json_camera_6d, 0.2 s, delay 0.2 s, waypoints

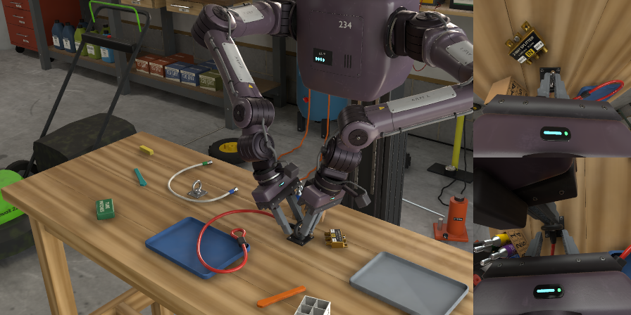R 133 154 1382, 43 86 26, -65 50 -57, 39. L 163 164 1358, -29 82 49, -68 19 -71, 8. Base. Camera 778, -5 -90 -43
{"right": {"position": [0.133, 0.154, 1.382], "rotation": [0.620, -0.076, -0.781, -0.654, 0.500, -0.568], "gripper": 0.039}, "left": {"position": [0.163, 0.164, 1.358], "rotation": [0.676, 0.542, -0.499, -0.676, 0.187, -0.713], "gripper": 0.008}, "base": [0.000, 0.000, 0.000]}

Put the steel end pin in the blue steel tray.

{"right": {"position": [0.129, 0.148, 1.380], "rotation": [0.619, -0.078, -0.781, -0.654, 0.500, -0.568], "gripper": 0.040}, "left": {"position": [0.167, 0.164, 1.354], "rotation": [0.680, 0.539, -0.497, -0.674, 0.193, -0.713], "gripper": 0.000}, "base": [0.000, 0.000, 0.000]}
